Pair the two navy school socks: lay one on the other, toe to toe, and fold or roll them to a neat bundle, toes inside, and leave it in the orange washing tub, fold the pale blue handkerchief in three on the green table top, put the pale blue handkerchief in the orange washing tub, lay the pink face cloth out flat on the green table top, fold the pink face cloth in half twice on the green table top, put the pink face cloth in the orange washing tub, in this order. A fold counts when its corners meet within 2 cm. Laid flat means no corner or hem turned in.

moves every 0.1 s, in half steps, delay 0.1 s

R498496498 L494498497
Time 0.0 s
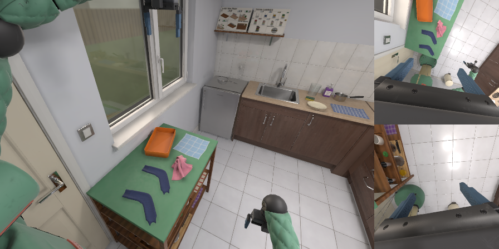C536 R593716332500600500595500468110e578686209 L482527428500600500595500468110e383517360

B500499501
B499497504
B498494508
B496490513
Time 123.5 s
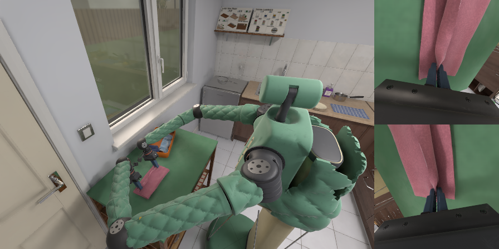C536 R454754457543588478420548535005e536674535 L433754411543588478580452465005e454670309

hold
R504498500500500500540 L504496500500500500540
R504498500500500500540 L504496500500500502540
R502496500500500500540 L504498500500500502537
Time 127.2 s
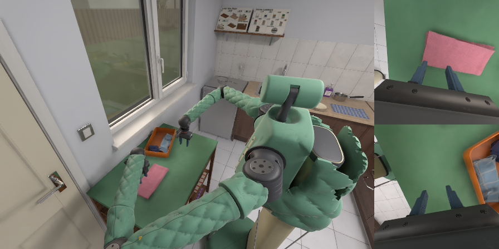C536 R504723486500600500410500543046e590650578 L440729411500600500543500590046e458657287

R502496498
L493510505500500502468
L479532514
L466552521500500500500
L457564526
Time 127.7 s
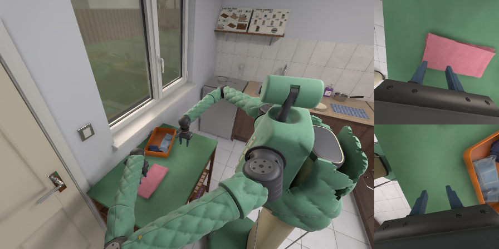C536 R505723486500600500410500543046e590650578 L438731412500600500543500590046e458659289

L459570524
L472568517e492530541
L487562509
L496548504
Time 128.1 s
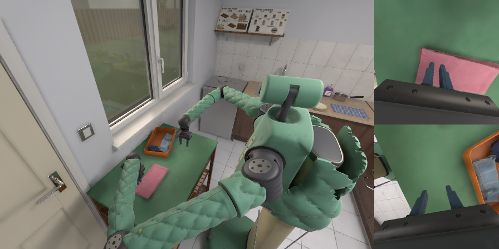C536 R504723486500600500410500543046e590650578 L429747417501600500543500590014e456665296

L500534500
hold
hold
L502496500
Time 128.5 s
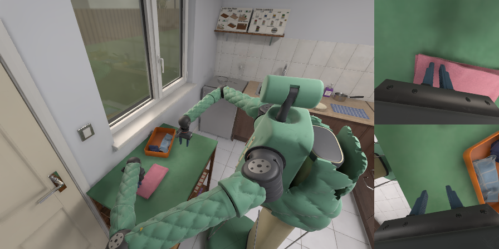C536 R504723486500600500410500543046e590650578 L428755418500600500543500590014e457669298

hold
hold
hold
L500498500
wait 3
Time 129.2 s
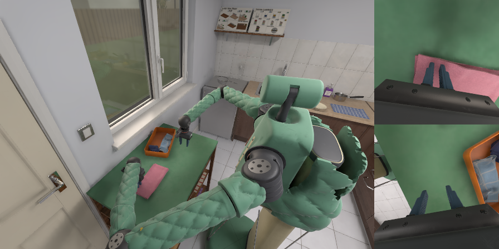C536 R504723486500600500410500543046e590650578 L428755418500600500543500590014e457669298

L502498500
L502504500
L502508500
L502508500
L502496500
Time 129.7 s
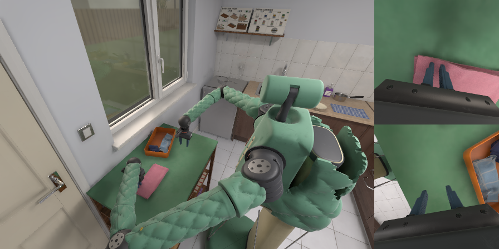C536 R504723486500600500410500543046e590650578 L428756418500600500543500590014e457669298

hold
hold
hold
hold
hold
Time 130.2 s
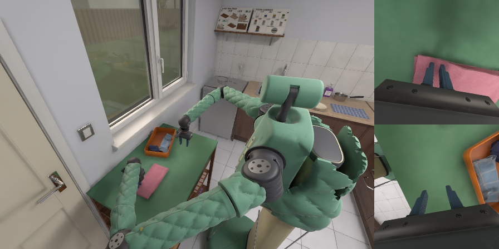C536 R504723486500600500410500543046e590650578 L428756418500600500543500590014e457669298

hold
L502500500
L502500496
L503500494
L503500492
L505498490
L505498488
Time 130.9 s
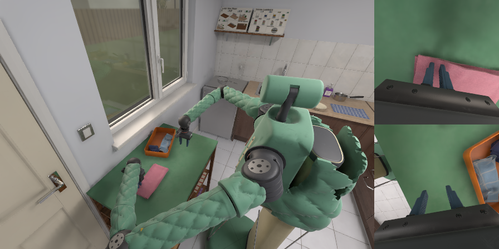C536 R504723486500600500410500543046e590650578 L428756417500600500543500590014e457669298

L503494488
L505470490
L509442493
L521424492
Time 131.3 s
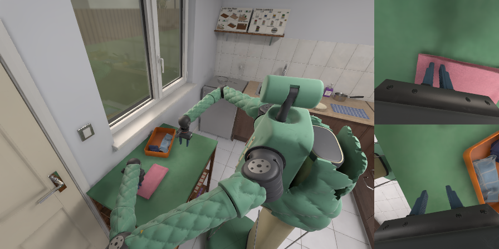C536 R504723486500600500410500543046e590650578 L429754415500600500543500590014e457668295

L536420485e497468486
L540426482
L538428484
L533444487
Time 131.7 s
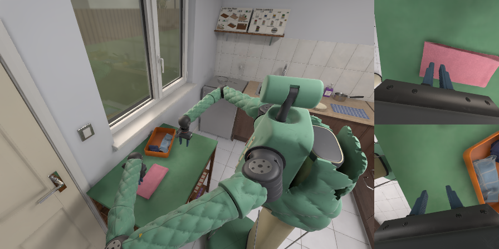C536 R504723486500600500410500543046e590650578 L434738413499600500543500590014e458661290

L523456490
L515476495
L506490497
hold
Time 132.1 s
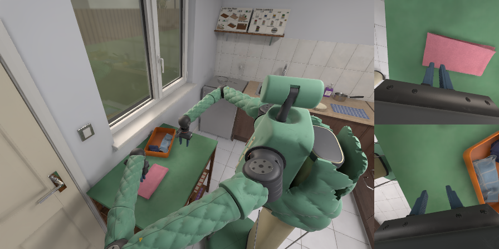C536 R504723486500600500410500543046e590650578 L439729411500600500543500590014e459658286

hold
L495526491506500497532
L488556481513502495500
L481576472515504493500e519528476
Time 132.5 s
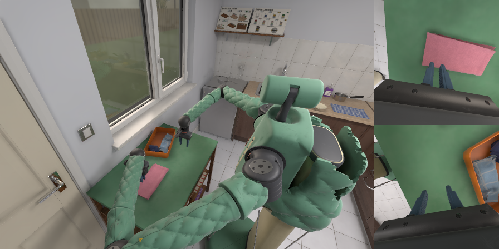C536 R504723486500600500410500543046e590650578 L439731410501600502543498590014e459659285

L481578472517504494500
L484576476513504493500
L491568487508502497500
L496552496
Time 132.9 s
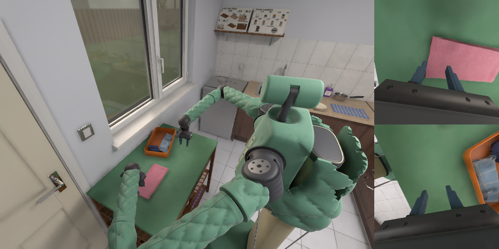C536 R504723486500600500410500543046e590650578 L435748405506599512545487588046e464665279

L500536498
L504516500
hold
hold
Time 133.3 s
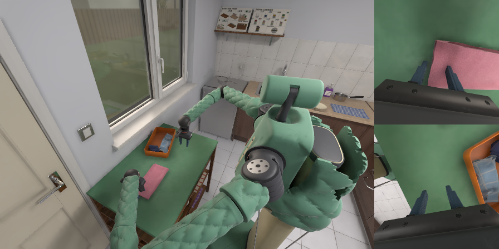C536 R504723486500600500410500543046e590650578 L434756404507599513545485588046e465668279

L504502500
L504504500
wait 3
L504504502502500498491
L505504507
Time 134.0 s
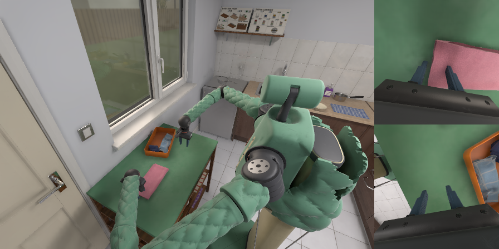C536 R504723486500600500410500543046e590650578 L434757404506599513545486588046e465669279

L507504509
L509504511
L509504513
L509502511502500500491
